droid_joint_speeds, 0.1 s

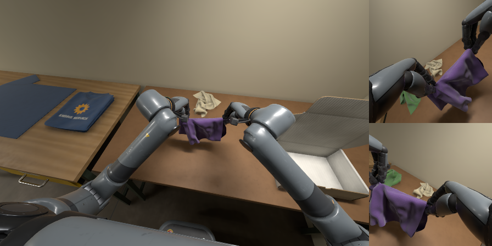R joints 14 39 -28 135 19 -76 52, 526 -104 210, 18 27 -95, 97 8 21, 0, tips 16 41 125, 24 55 126, 6 52 127, -13 47 121. L joints 16 22 -29 132 11 -86 36, 520 68 211, 16 -19 -97, -96 21 -20, 0, tips 16 -38 124, 24 -52 125, 6 -53 125, -13 -48 121. Torso joints 713. Base. Head 9 49. Camera 128 12 625, 65 10 -75, 15 -99 0

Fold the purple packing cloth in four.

[0.00, 0.00, 0.00, 0.00, 0.00, 0.00, 0.00, 1.00, 0.000, 0.000, 0.000, 0.000, 0.000, 0.000, 0.000, 0.000, 0.000, 0.000, 0.000, 0.000, 0.00, 0.00, 0.00, 0.00, 0.00, 0.00, 0.00, 0.99, 0.000, 0.000, 0.000, 0.000, 0.000, 0.000, 0.000, 0.000, 0.000, 0.000, 0.000, 0.000, 0.000, 0.000, 0.000, 0.00, 0.00, 0.00]
